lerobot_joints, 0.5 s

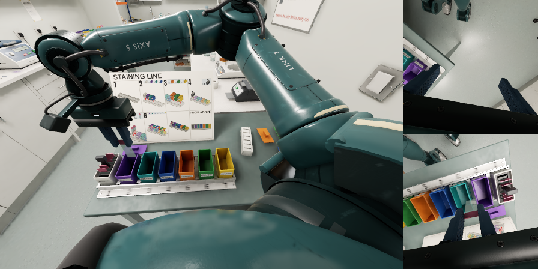R joints 113 16 -100 95 -68 84 -71, 422 -7 198, 0 1 -100, 55 83 1, 25. L joints -17 122 45 128 129 -89 55, 299 249 277, 0 0 -100, 0 100 0, 110. Torso joints 448. Base. Head -34 45. Camera 97 -46 469, 59 -40 -70, -57 -82 0
{"right_j1.pos": 112.7, "right_j2.pos": 15.7, "right_j3.pos": -100.4, "right_j4.pos": 94.6, "right_j5.pos": -68.2, "right_j6.pos": 84.3, "right_j7.pos": -70.7, "right_grip.pos": 23, "left_j1.pos": -16.5, "left_j2.pos": 121.7, "left_j3.pos": 45.0, "left_j4.pos": 128.0, "left_j5.pos": 128.9, "left_j6.pos": -89.2, "left_j7.pos": 54.8, "left_grip.pos": 100, "t1.pos": 447.6, "forward.pos": 0.0, "left.pos": 0.0, "turn_left.pos": 0.0, "pan.pos": -34.4, "tilt.pos": 44.6}

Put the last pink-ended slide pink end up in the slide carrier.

{"right_j1.pos": 109.2, "right_j2.pos": -3.0, "right_j3.pos": -100.6, "right_j4.pos": 72.5, "right_j5.pos": -68.4, "right_j6.pos": 84.3, "right_j7.pos": -76.5, "right_grip.pos": 20, "left_j1.pos": -16.4, "left_j2.pos": 121.9, "left_j3.pos": 45.2, "left_j4.pos": 127.8, "left_j5.pos": 129.2, "left_j6.pos": -89.3, "left_j7.pos": 54.8, "left_grip.pos": 100, "t1.pos": 446.3, "forward.pos": 0.0, "left.pos": 0.0, "turn_left.pos": 0.0, "pan.pos": -34.4, "tilt.pos": 44.6}
